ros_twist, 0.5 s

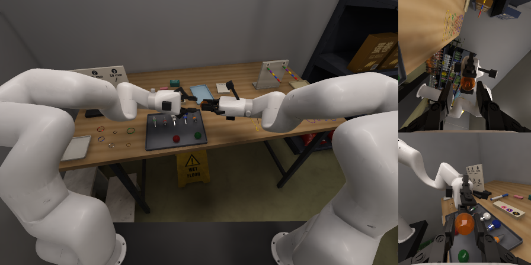R 542 -41 180, 17 98 -4, 96 -18 -22, 33. L 557 29 172, -3 -100 -9, 33 -9 94, 43. Camera -24 0 644, 66 0 -75, -1 -100 0

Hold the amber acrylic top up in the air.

right_twist: {linear: {x: -0.018, y: -0.095, z: 0.008}, angular: {x: -0.25, y: -1.39, z: 0.04}}
right_gripper: {position: 0.023}
left_twist: {linear: {x: 0.015, y: -0.004, z: -0.070}, angular: {x: 1.42, y: -0.27, z: 0.36}}
left_gripper: {position: 0.043}
